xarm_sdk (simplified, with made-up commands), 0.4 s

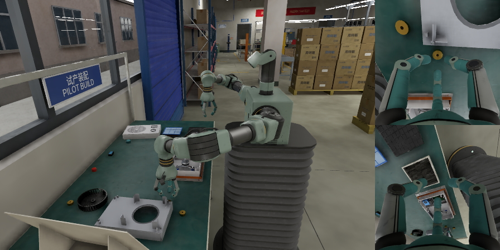R 324 -343 1044, 1 0 -100, -63 78 0, 49, tips 0 -33 147, 28 16 146, -28 17 147. L 474 290 874, 0 5 -100, 87 50 3, 32, tips 0 24 146, 21 -12 146, -21 -12 146. Base. Camera 257 1143 1545, 13 -92 -36, -99 -12 -3
right.set_servo_cartesian([324.5, -343.0, 1044.2, 180.0, 0.4, -141.0])
right.set_gripper_position(296)
right.move_thumb(0.0, -32.6, 147.1)
right.move_index(28.3, 16.4, 146.4)
right.move_middle(-28.3, 16.8, 146.7)
left.set_servo_cartesian([473.9, 289.9, 874.3, 178.4, -2.3, 119.9])
left.set_gripper_position(193)
left.move_thumb(0.0, 24.4, 146.1)
left.move_index(20.7, -12.1, 146.4)
left.move_middle(-20.9, -11.9, 146.5)
base.move(0.0, 0.0, 0.0)

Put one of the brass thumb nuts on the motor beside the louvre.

right.set_servo_cartesian([324.4, -343.1, 1044.1, 180.0, 0.4, -141.0])
right.move_index(28.3, 15.9, 146.3)
right.move_middle(-28.1, 16.8, 146.8)
left.set_servo_cartesian([474.9, 294.0, 838.2, 178.5, -2.2, 119.9])
left.set_gripper_position(194)
left.move_thumb(0.0, 24.5, 146.0)
left.move_index(20.8, -12.2, 146.4)
left.move_middle(-20.9, -12.1, 146.4)
base.move(0.0, 0.1, 0.0)
